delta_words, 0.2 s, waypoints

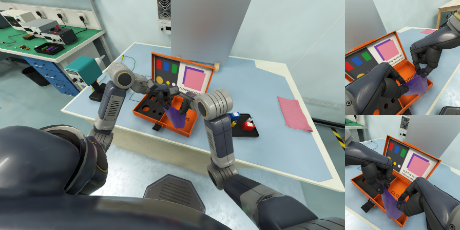R 42 413 319, -35 93 7, 19 0 98, 0, tips 14 33 125, 17 47 124, 6 45 63, -10 43 56, -22 42 51. L -21 412 344, 28 93 -22, -63 0 -78, 0, tips 17 -37 125, 17 -52 126, 7 -45 63, -10 -43 56, -22 -42 51. Base. Camera 615, 0 82 58, 100 0 0

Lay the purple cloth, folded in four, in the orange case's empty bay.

R left 13 down 26 near 34 tipaway 0t503521493i504482492m500500500r499500500l501499501 L left 13 down 26 near 34 tipaway 0t500479492i504520491m500501501r500500500l501501501 B500500500
